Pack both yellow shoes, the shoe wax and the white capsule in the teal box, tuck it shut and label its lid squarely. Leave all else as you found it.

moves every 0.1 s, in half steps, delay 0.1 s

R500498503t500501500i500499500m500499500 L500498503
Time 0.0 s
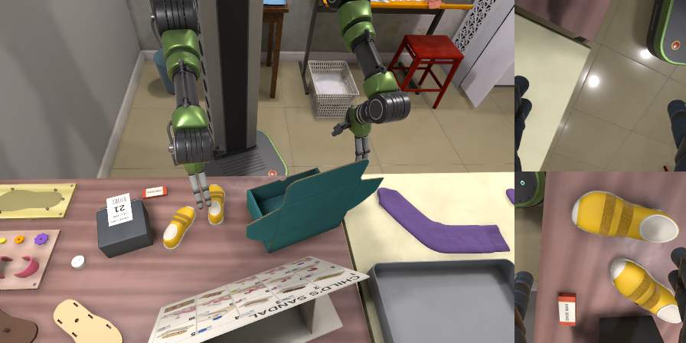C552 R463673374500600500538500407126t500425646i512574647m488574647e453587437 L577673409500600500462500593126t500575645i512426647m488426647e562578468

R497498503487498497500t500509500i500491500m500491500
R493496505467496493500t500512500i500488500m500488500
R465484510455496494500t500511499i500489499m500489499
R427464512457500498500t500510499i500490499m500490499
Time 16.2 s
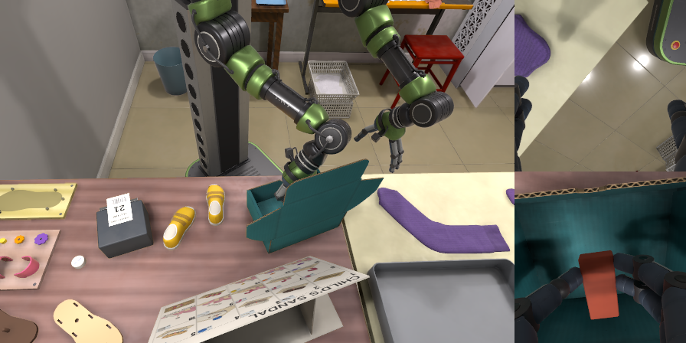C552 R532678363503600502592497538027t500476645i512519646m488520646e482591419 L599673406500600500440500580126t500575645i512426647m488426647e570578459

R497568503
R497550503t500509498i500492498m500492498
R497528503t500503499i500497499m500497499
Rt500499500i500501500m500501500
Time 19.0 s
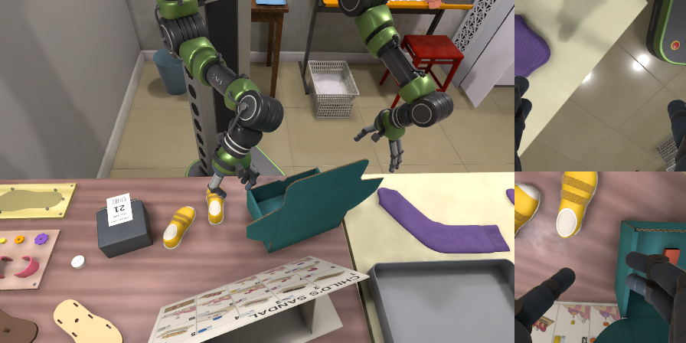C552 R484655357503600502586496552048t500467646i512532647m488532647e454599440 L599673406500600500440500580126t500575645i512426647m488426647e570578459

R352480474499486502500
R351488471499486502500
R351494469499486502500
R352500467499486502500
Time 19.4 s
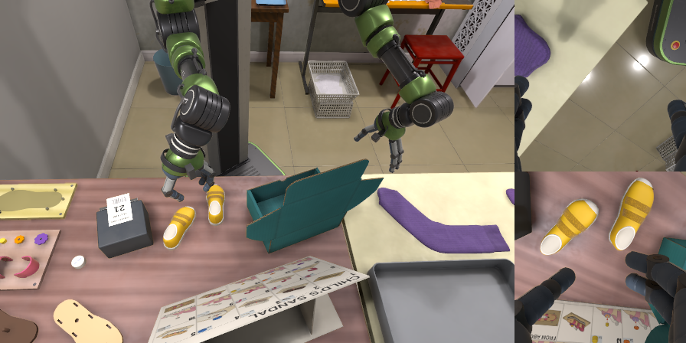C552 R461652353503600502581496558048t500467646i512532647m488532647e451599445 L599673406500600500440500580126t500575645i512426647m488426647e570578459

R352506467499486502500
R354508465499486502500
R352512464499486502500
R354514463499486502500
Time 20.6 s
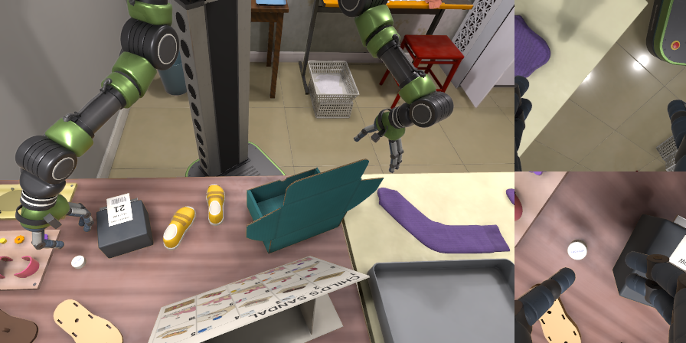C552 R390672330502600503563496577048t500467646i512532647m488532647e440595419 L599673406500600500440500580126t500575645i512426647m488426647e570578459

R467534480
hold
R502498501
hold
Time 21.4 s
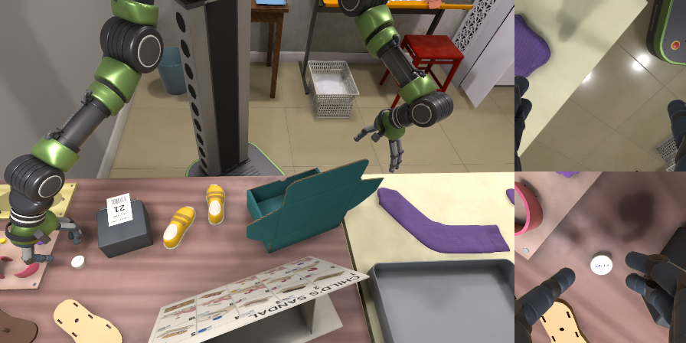C552 R384679326502600503561497579048t500467646i512532647m488532647e433591409 L599673406500600500440500580126t500575645i512426647m488426647e570578459

R502498501
hold
hold
hold
R511522496
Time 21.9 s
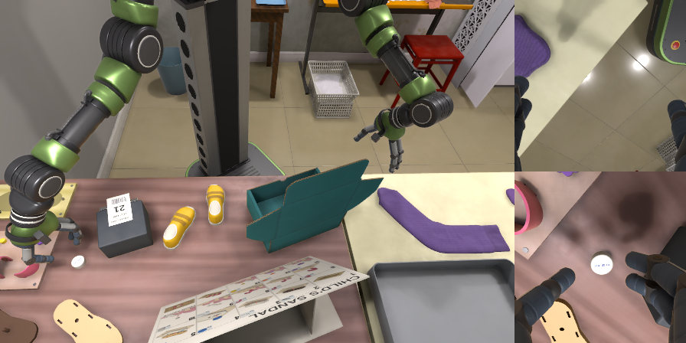C552 R384679326502600503561497579048t500467646i512532647m488532647e433591409 L599673406500600500440500580126t500575645i512426647m488426647e570578459

R519546490
R523562488
R519560490497500500500
R512552495
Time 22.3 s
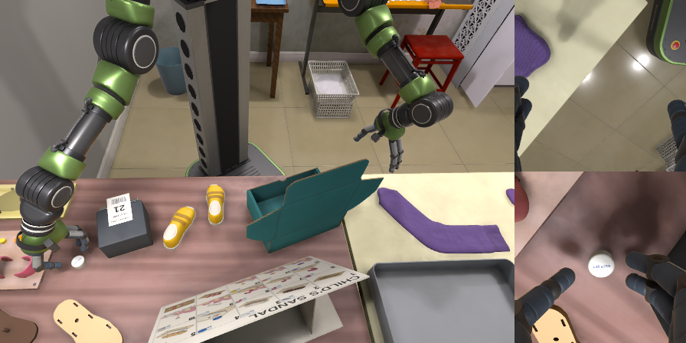C552 R387687324502600503561496579048t500467646i512532647m488532647e432589405 L599673406500600500440500580126t500575645i512426647m488426647e570578459

R506542500
R503526503
hold
hold
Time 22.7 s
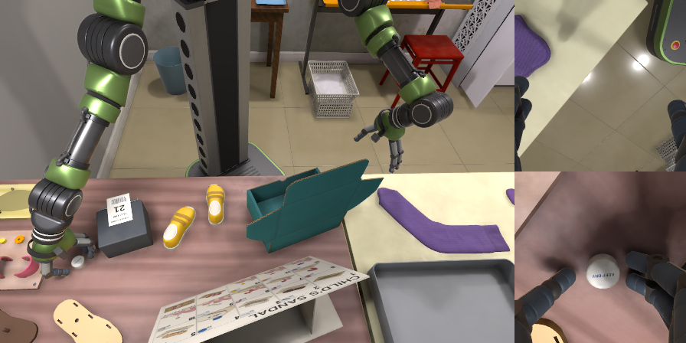C552 R388694323501600501561498579047t500468645i512532647m488532647e428584397 L599673406500600500440500580126t500575645i512426647m488426647e570578459

Rt500504500i500496500m500496500
Rt500511500i500488500m500488500
Rt500512500i500488500m500488500
Rt500511500i500489500m500489500
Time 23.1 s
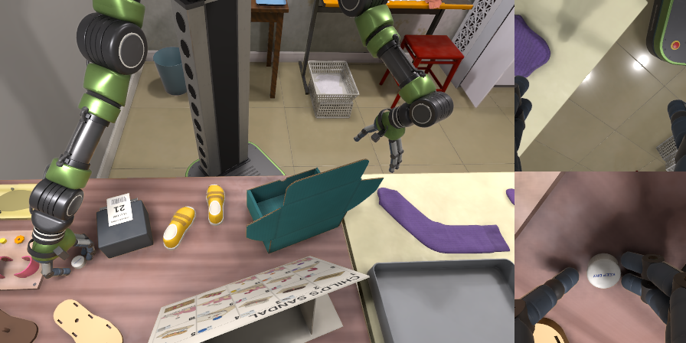C552 R388694323501600501561498579035t500473645i512525647m488525647e428584397 L599673406500600500440500580126t500575645i512426647m488426647e570578459

Rt500504499i500497499m500497499
Rt500508498i500494498m500495498
Rt500512496i500491497m500492497
Rt500512496i500491497
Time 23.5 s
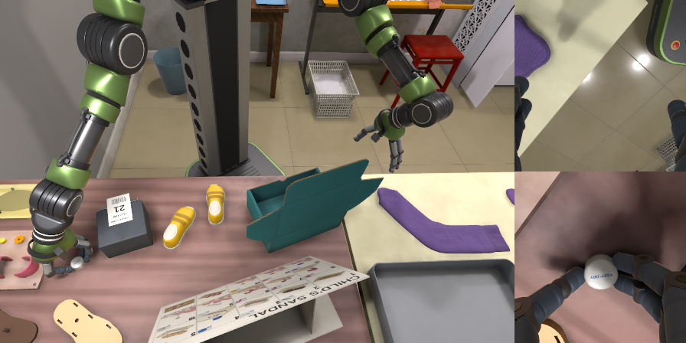C552 R388694323501600501561498579024t500478645i512520646m488519646e428584397 L599673406500600500440500580126t500575645i512426647m488426647e570578459

Rt500512496i500491497m500491497
hold
hold
R501476514
R502450523
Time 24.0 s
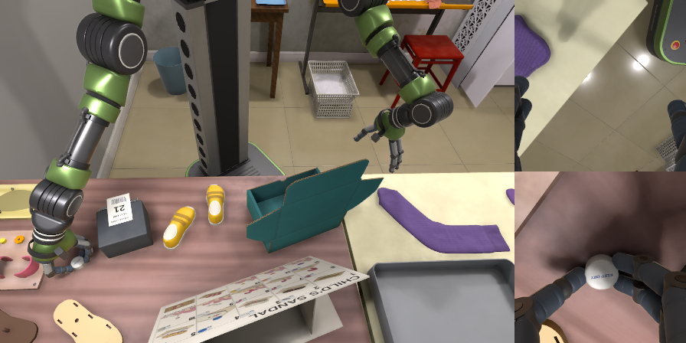C552 R388694323501600501561498579023t500480644i512519646m488519646e428584397 L599673406500600500440500580126t500575645i512426647m488426647e570578459

R504428529500502500500
R508414549500504500500
R515404573501506498500
R540404589501510498500
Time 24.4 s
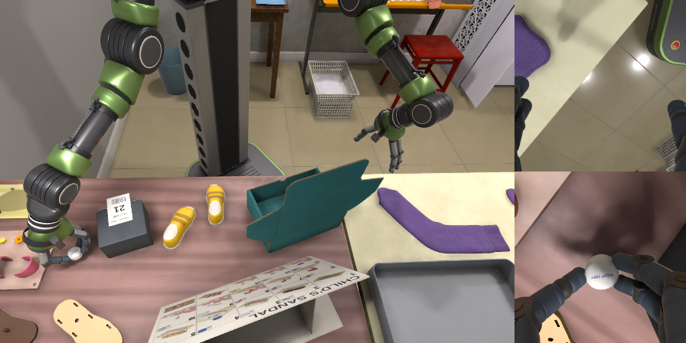C552 R389684327501600502562498578022t500480644i512519646m488519646e435592411 L599673406500600500440500580126t500575645i512426647m488426647e570578459

R570412591501510498500
R602430584503512500500
R624444573503510500500
R639460562501512498500
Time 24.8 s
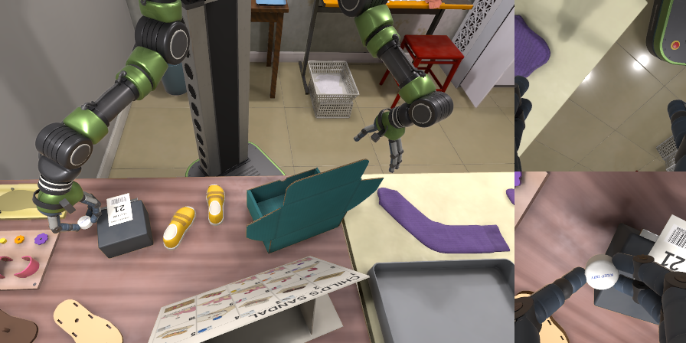C552 R399669342502600502566497575022t500480644i512519646m488519646e446598431 L599673406500600500440500580126t500575645i512426647m488426647e570578459

R645470552500510500500
R648480544501510498500
R651486538501510498500
R653494533501512498500
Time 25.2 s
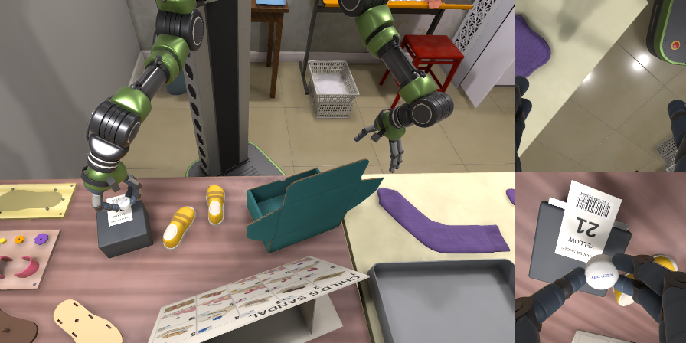C552 R423663351502600502571497570022t500480644i512519646m488519646e452599447 L599673406500600500440500580126t500575645i512426647m488426647e570578459

R654500525501512498500
R655504521501510498500
R656508517501510498500
R656510517501510498500
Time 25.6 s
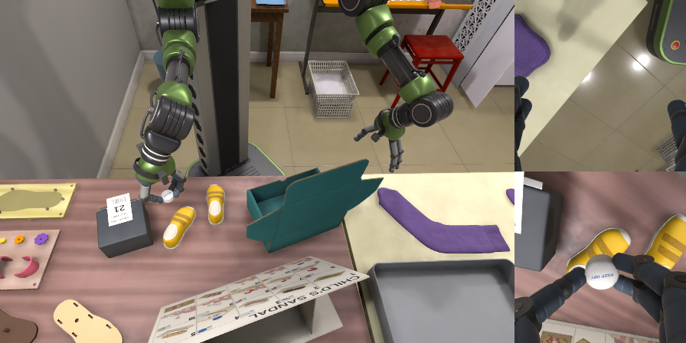C552 R454663357502600503576497565022t500480644i512519646m488519646e450599451 L599673406500600500440500580126t500575645i512426647m488426647e570578459

R655510515500510497500
R620506513500508497500
R569504508
hold
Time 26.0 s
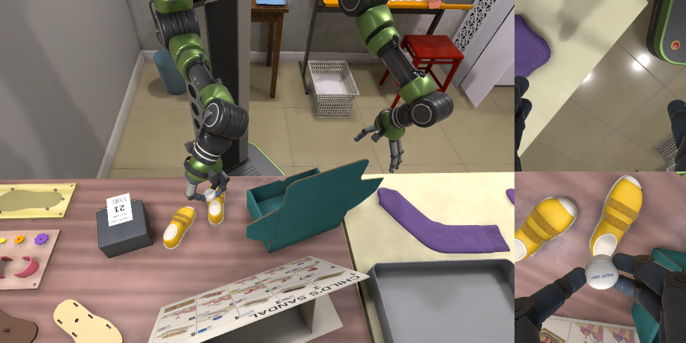C552 R476664359502600502579497561022t500480644i512519646m488519646e450599446 L599673406500600500440500580126t500575645i512426647m488426647e570578459

hold
hold
hold
B502504493
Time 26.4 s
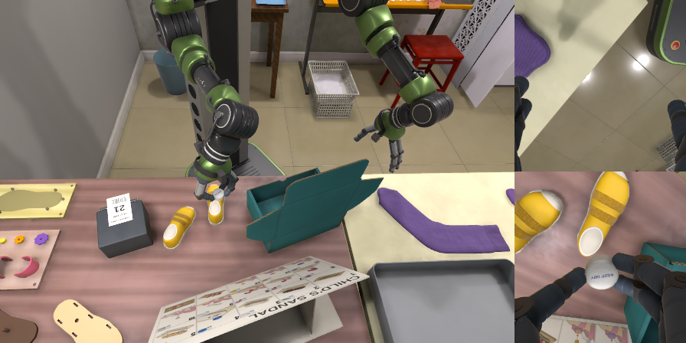C552 R479664359503600503580496560022t500480644i512519646m488519646e451599445 L599673406500600500440500580126t500575645i512426647m488426647e570578459

B507513478
B513525461
B517534447
B519538440
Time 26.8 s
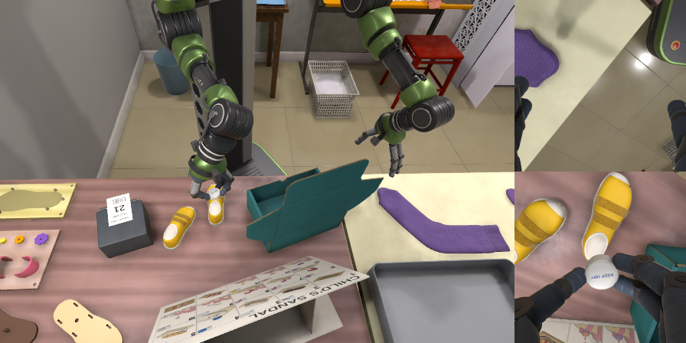C552 R475665361504600503584495554022t500480644i512519646m488519646e456599449 L599672398500600500446500584126t500575645i512426647m488426647e577578451

B519537441
B517531449
B512522464
B505510482
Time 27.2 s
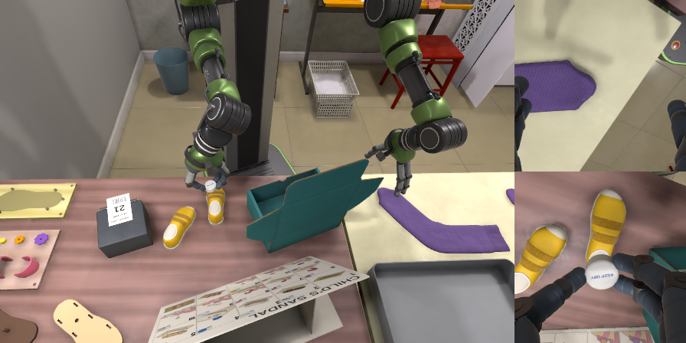C552 R473664367503600502592496539022t500480644i512519646m488519646e466599456 L600673383499600500461500592126t500575645i512426647m488426647e584578440

hold
hold
hold
hold
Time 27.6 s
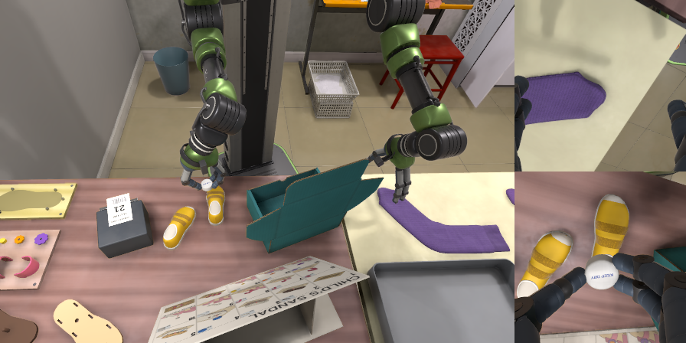C552 R470664367504600502593496537022t500480644i512519646m488519646e466599457 L598673381500600500463500593126t500575645i512426647m488426647e584579440

hold
R506498500
hold
hold
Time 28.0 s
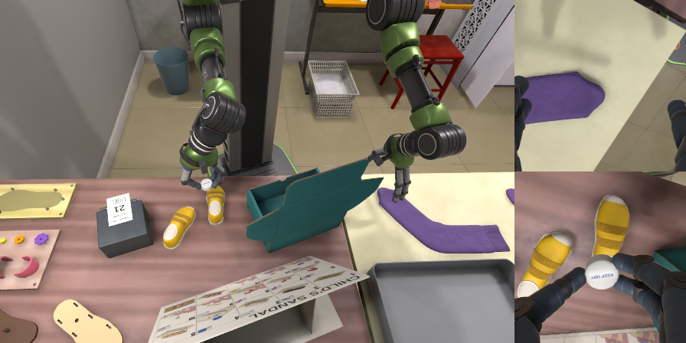C552 R471664367504600502593496538022t500480644i512519646m488519646e466599457 L599673381500600500463500593126t500575645i512426647m488426647e584578439

Rt500510497i500490497
hold
hold
hold
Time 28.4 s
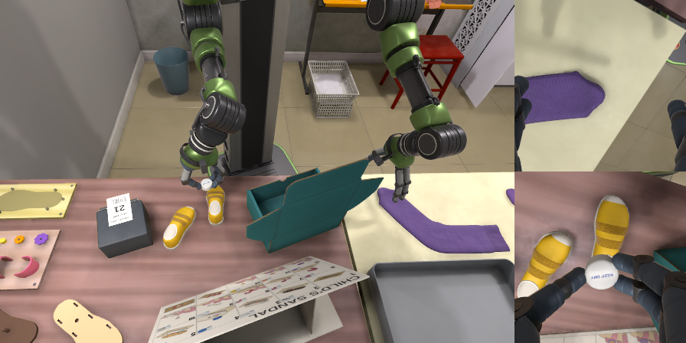C552 R470664367504600502593496538022t500480644i512519646m488519646e466599457 L598673382500600500463500593126t500575645i512426647m488426647e584578440

R545500509
R586500515
R619500520
R628498522
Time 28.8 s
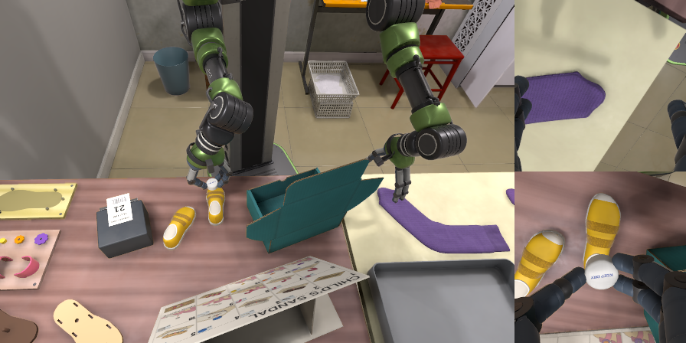C552 R477664368503600502593496538022t500480645i512519646m488519646e466599456 L599673381500600500463500593126t500575645i512426647m488426647e584578440

R630500523500500500500
R628500522
R628500522
R628500522
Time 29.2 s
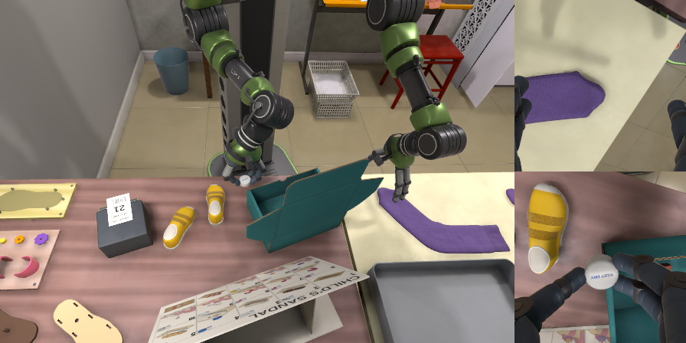C552 R499665371503600501593497538022t500480645i512519646m488519646e469599451 L599673381500600500463500593126t500575645i512426647m488426647e584578440

R628500522
R621500521
R584498516
R542498509
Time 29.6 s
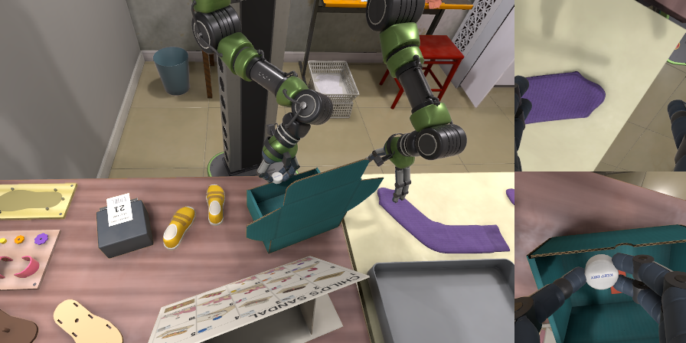C552 R522665375503600501593497538022t500480645i512519646m488519646e477598443 L599673381500600500463500593126t500575645i512426647m488426647e584578440

hold
hold
hold
hold
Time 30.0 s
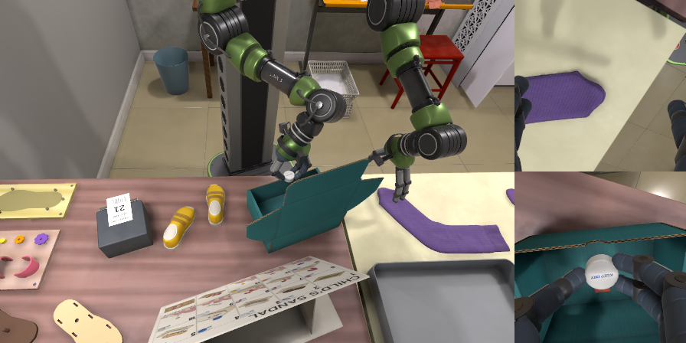C552 R527665376503600501593497538022t500480645i512519646m488519646e480597442 L599673381500600500463500593126t500575645i512426647m488426647e584578440

hold
R502526491
R503556484499500502500
R503586484
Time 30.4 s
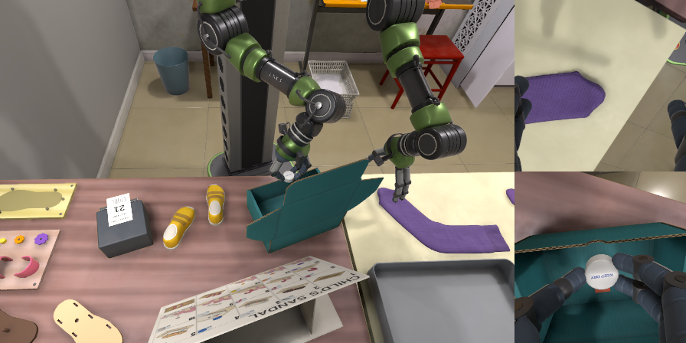C552 R527666375503600501593496538022t500480645i512519646m488519646e480597441 L599673381500600500463500593126t500575645i512426647m488426647e584578440

R501598493
R498598499
R499588502
R497570503
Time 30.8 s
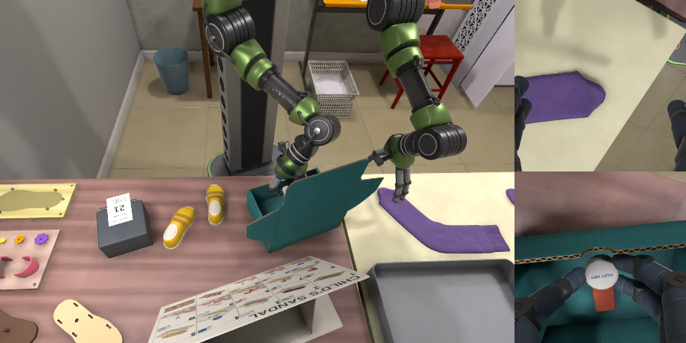C552 R528682373502600501593497538022t500480645i512519646m488519646e485595436 L599673381500600500463500593126t500575645i512426647m488426647e584578440

R499550502t500508498i500492498m500494499
R499528502t500503499i500497499m500498499
Rt500499500i500501500m500501500
R499502502t500498500i500502500m500502500
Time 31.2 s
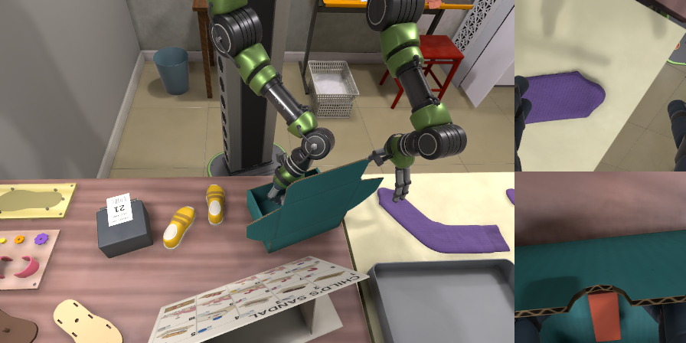C552 R528693373502600501593497538023t500479645i512519646m488519646e489594433 L599673381500600500463500593126t500575645i512426647m488426647e584578440

Rt500497500i500503500m500503500
Rt500496500i500504500m500504500
Rt500494500i500506500m500506500
hold
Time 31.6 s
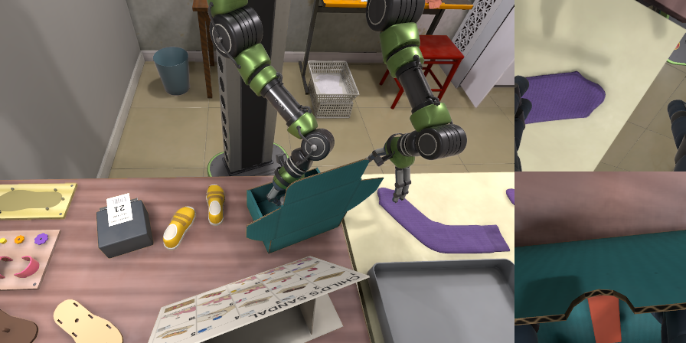C552 R528693373503600501593497538031t500475645i512523647m488523646e489593432 L599673381500600500463500593126t500575645i512426647m488426647e584578440

Rt500495501
Ri500502500m500502500
Rt500497501
hold
Rt500497500
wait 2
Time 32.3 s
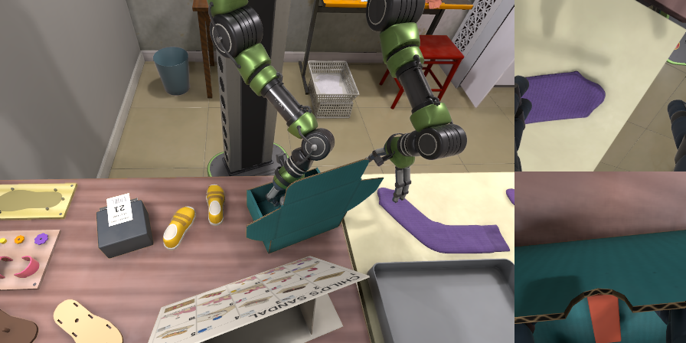C552 R528693373502600501593497538041t500470645i512528647m488528646e489593432 L599673382500600500463500593126t500575645i512426647m488426647e584578440

hold
R499446502t500499501
R497394503t500494501i500506500m500506501
R486356504497502500500t500492500i500510500m500510500
R468356507495504503500m500509500
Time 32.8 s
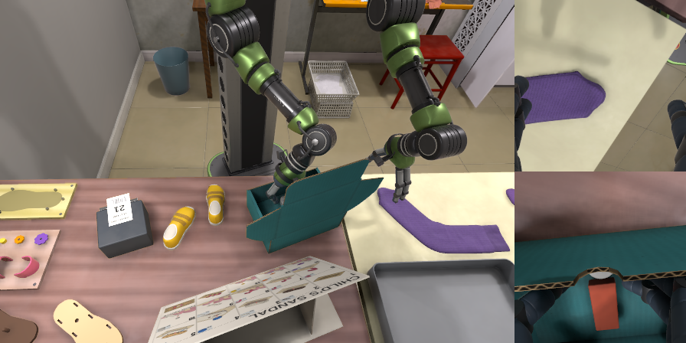C552 R528685373503600501593497538045t500467646i512529647m488529646e486595436 L599673381500600500463500593126t500575645i512426647m488426647e584578440

R432378506488510508500
R397406504481514513500t500499500
R367440505477518518500
R351468505473520519500
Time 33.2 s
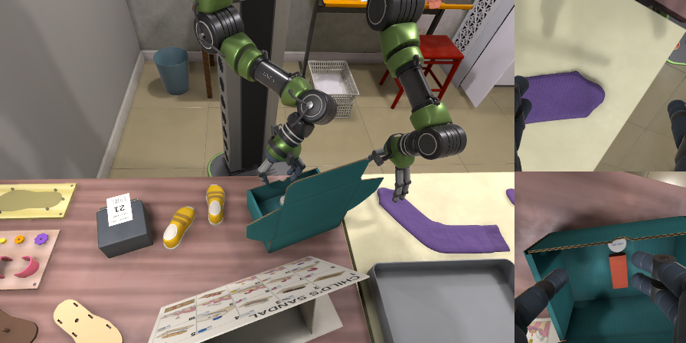C552 R518664373499600494594503533060t500460646i512537647m488537646e476598445 L599673382500600500463500593126t500575645i512426647m488426647e584578440

R347500507473522519500
R350524507473520519500
R359550506473520519500
R373564505475518518500
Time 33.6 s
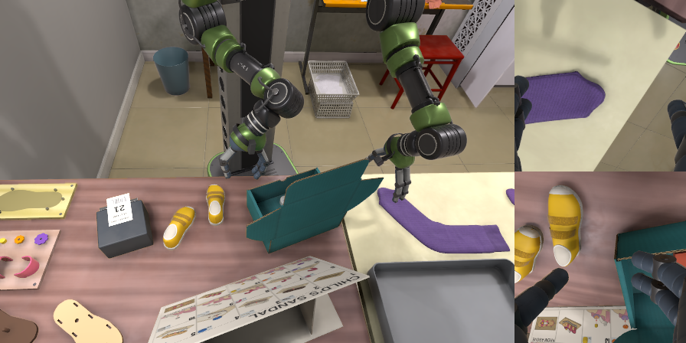C552 R492661374487597480596517520060t500460646i512538647m488538646e465599457 L599673382500600500463500593126t500575645i512426647m488426647e584578440

R412552505481514513500
R455528504
hold
hold
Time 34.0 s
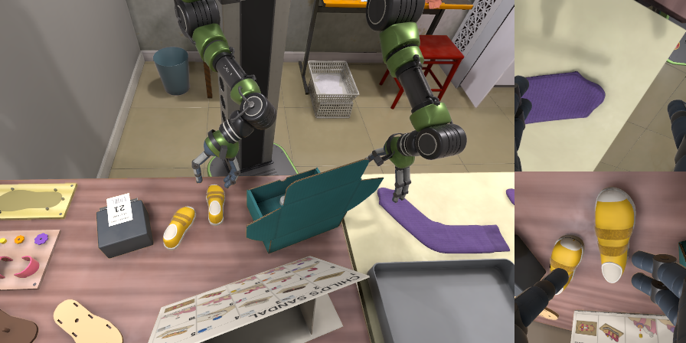C552 R474670374477593470596527509060t500460646i512538647m488538646e461599463 L599673381500600500463500593126t500575645i512426647m488426647e584578440

hold
hold
hold
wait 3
R503528484
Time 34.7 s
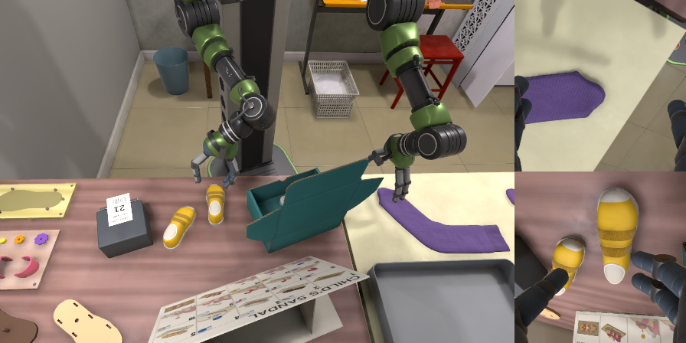C552 R474670374477593470596527509060t500460646i512538647m488538646e461599463 L599673381500600500463500593126t500575645i512426647m488426647e584578440

R506558468499500502500
R507572467
R505568478
R502562491
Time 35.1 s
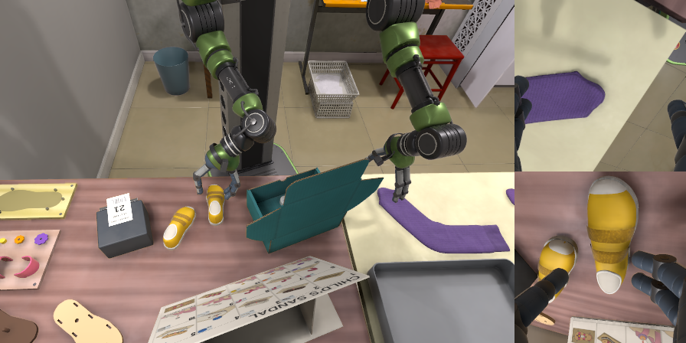C552 R475681369476592470596528509060t500460646i512538647m488538646e466599456 L599673381500600500463500593126t500575645i512426647m488426647e584578440

R498554499
R499536502
R500516503
R500504503
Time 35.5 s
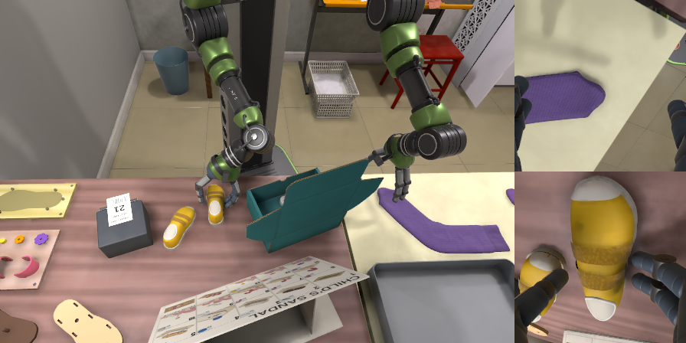C552 R475689368476592470596528508060t500460646i512538647m488538646e468599452 L599673382500600500463500593126t500575645i512426647m488426647e584578440

Rt500504500i500496500m500496500
Rt500512500i500488500m500488500
Rt500512500i500488500m500488500
Rt500513500i500488500m500488500
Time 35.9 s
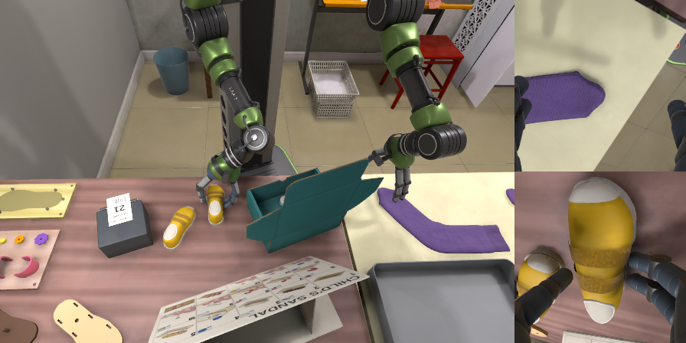C552 R475689368476592470596528509043t500470646i512530647m488529647e468599452 L599673381500600500463500593126t500575645i512426647m488426647e584578440

Rt500501500i500500499m500501500
Rt500504498i500497498m500500499
Rt500509496i500493497m500496498
Rt500511496i500491498m500493498
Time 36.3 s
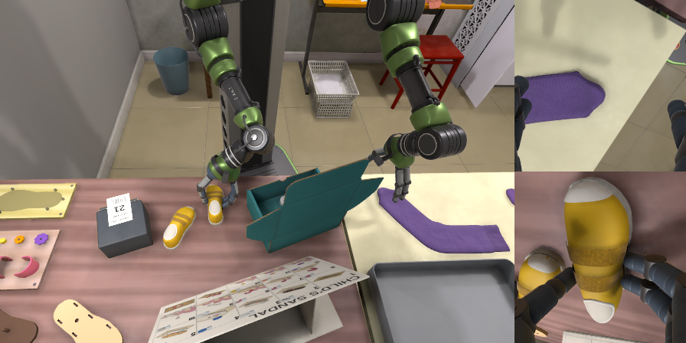C552 R475689369476592470596528509039t500472645i512529646m488527646e468599452 L599673381500600500463500593126t500575645i512426647m488426647e584578440

Rt500512497i500488498m500491498
hold
hold
hold
hold
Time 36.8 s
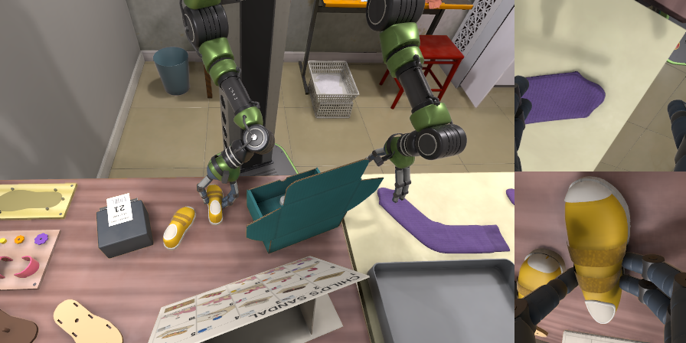C552 R475689369476592470596528509034t500474645i512527646m488524646e468599452 L599673381500600500463500593126t500575645i512426647m488426647e584578440

R502466501
R504434501
R518406497500496500500t500511497i500489497m500492498
R538400493500492500500t500510497i500491498m500493499
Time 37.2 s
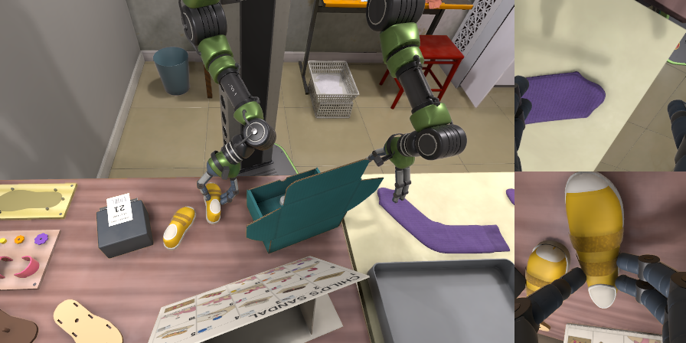C552 R476680368476592470596527509019t500483642i512519644m488518644e466599456 L599673381500600500463500593126t500575645i512426647m488426647e584578440

R561400486500486500500t500506499i500494500m500494500
R578408482500482500500t500493504i500503503m500503503
R563438485i500505503
R534470494t500493503
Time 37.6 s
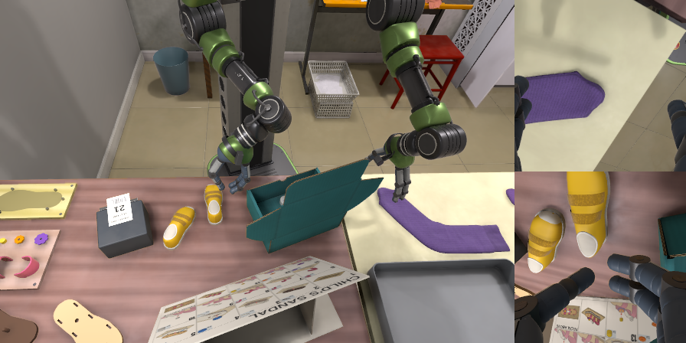C552 R488664365479592468595527518019t500481645i512518646m488518646e466599455 L599673382500600500463500593126t500575645i512426647m488426647e584578440

hold
R500498503m500501500
Rt500498500i500502500m500502500
R476510513504502498500t500490500i500510500m500510500
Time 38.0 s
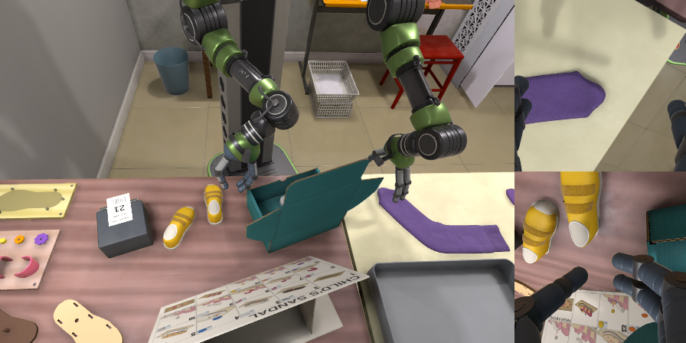C552 R489663365479592468594528518023t500479645i512520647m488519647e467599455 L599673381500600500463500593126t500575645i512426647m488426647e584578440

R447526529510506498500t500482500i500518500m500518500
R421540541515508494500
R412544546518510494500
R429534537514508496500
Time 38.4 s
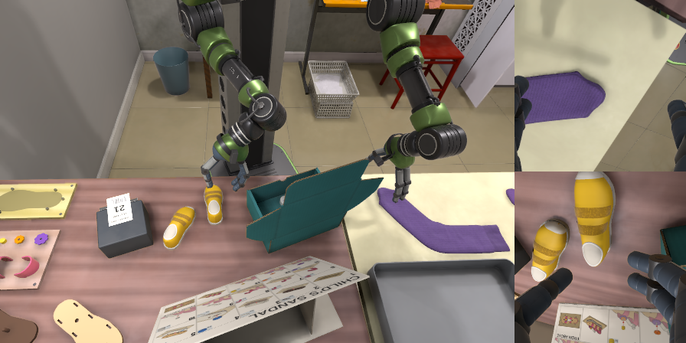C552 R480668370480595474596524517055t500463646i512535647m488535647e464599458 L599673381500600500463500593126t500575645i512426647m488426647e584578440

R462520523
R488506508
hold
hold
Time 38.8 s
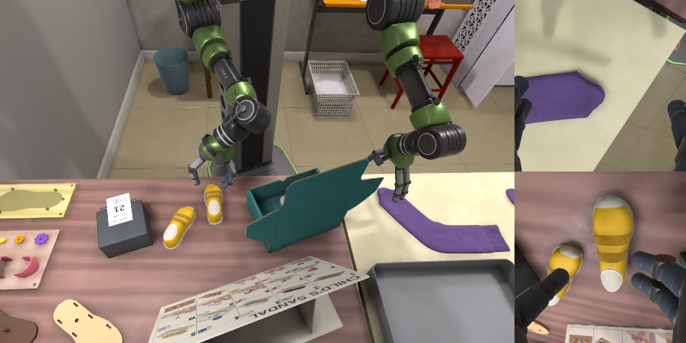C552 R473672374481596479596522515059t500461645i512538647m488537647e463599462 L599673381500600500463500593126t500575645i512426647m488426647e584578440

R504530483
R507560467
R507574467
R505568478
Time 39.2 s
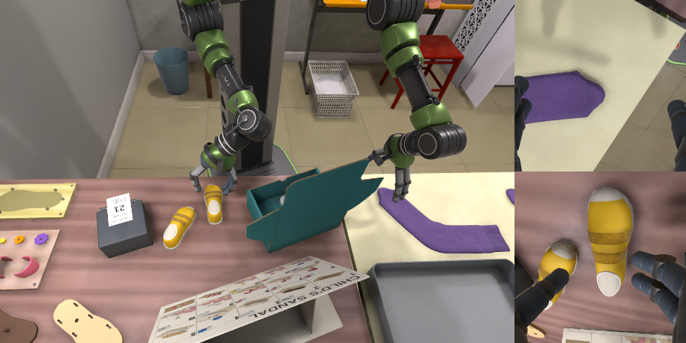C552 R474678370481596479596523515059t500461645i512538647m488537647e464599458 L599673382500600500463500593126t500575645i512426647m488426647e584578440

R502562491
R500554500
R499536504
hold
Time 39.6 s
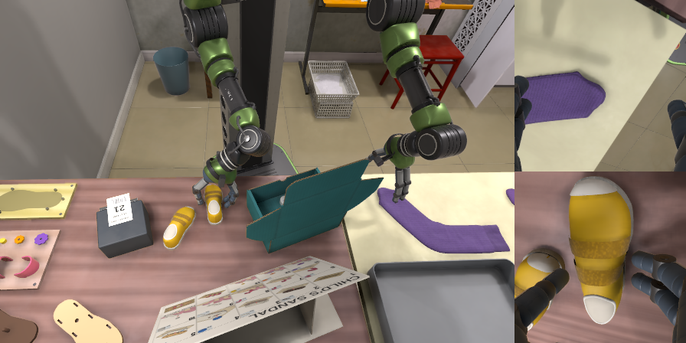C552 R474689368480596480596523515059t500461645i512538647m488537647e468599451 L599673381500600500463500593126t500575645i512426647m488426647e584578440

hold
Rt500504500i500496500m500496500
Rt500512500i500488500m500488500
Rt500512500i500488500m500488500
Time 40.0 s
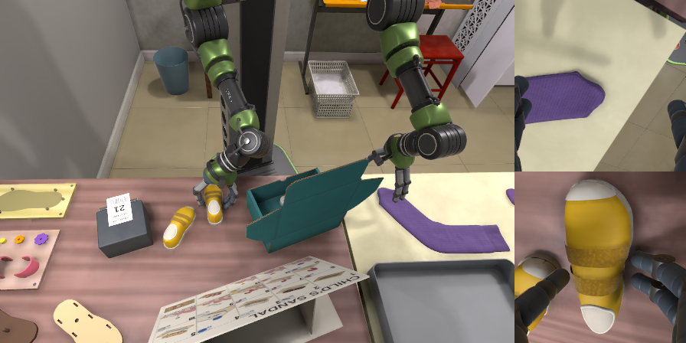C552 R474690368481596479596523515056t500463645i512536647m488536647e468599451 L599673381500600500463500593126t500575645i512426647m488426647e584578440

Rt500512500i500488500m500488500
Rt500501499i500499499m500500499
R499500502t500506497i500495498m500498498
Rt500513495i500490496m500493497
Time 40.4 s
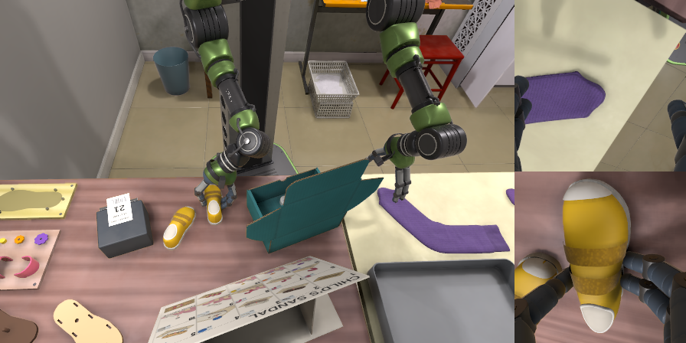C552 R474690368481596479596523515039t500471645i512529647m488527646e468599451 L599673381500600500463500593126t500575645i512426647m488426647e584578440

Rt500516495i500487496m500489497
Rt500514496
Rt500515496i500486497m500488497
Ri500486497
Ri500486497
hold
